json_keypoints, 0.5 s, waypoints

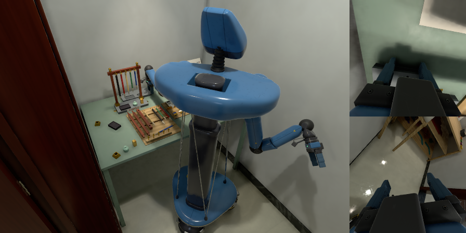R -3 -636 920, -61 -47 -64, -71 -3 70, 94. L 458 705 821, 0 -1 -100, -62 -79 0, 60. Base. Camera -1023 -229 1851, 72 33 -61, 41 -91 -1
{"right": {"points": [70.6, -580.1, 996.5, 38.1, -634.4, 879.7, -43.2, -637.8, 959.5]}, "left": {"points": [457.6, 705.6, 940.8, 432.9, 673.5, 821.0, 482.3, 736.5, 820.6]}, "base": [0.0, 0.0, 0.000]}

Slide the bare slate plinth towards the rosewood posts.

{"right": {"points": [70.5, -580.0, 996.7, 38.1, -634.2, 879.8, -43.3, -637.6, 959.6]}, "left": {"points": [444.4, 714.7, 940.2, 411.9, 689.2, 820.6, 460.6, 752.6, 820.6]}, "base": [0.7, -0.6, -0.002]}
